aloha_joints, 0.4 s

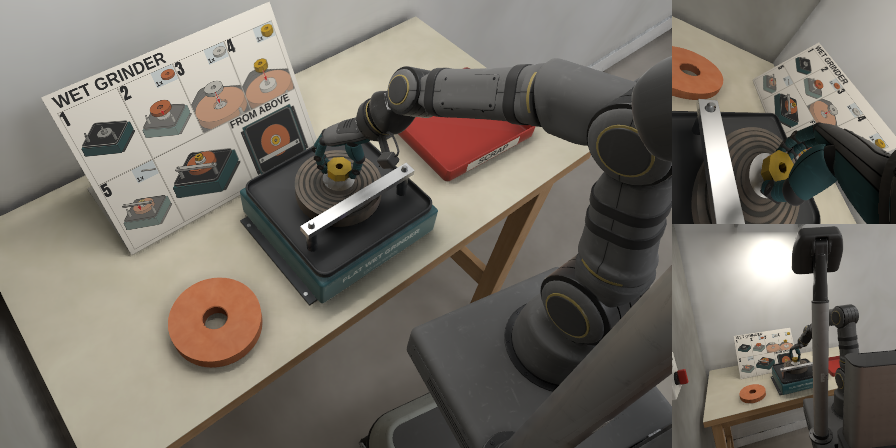R joints -12 4 7 118 32 28 -50, 441 185 154, -1 -1 -100, 72 69 -1, 33, tips 14 17 104, 21 62 105, 5 63 105. Torso joints 502. Base. Camera -126 464 881, 52 -25 -81, -42 -91 2
[-0.201, 0.072, 0.117, 2.067, 0.565, 0.488, -0.881, 0.41, 0.014, 0.017, 0.104, 0.021, 0.062, 0.105, 0.005, 0.063, 0.105, 0.502, 0.000, 0.000, 0.000]

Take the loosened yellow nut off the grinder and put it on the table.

[-0.091, 0.200, 0.135, 1.903, 0.744, 0.824, -1.494, 0.22, 0.014, 0.028, 0.102, 0.020, 0.056, 0.104, 0.005, 0.056, 0.103, 0.502, 0.000, 0.000, 0.000]
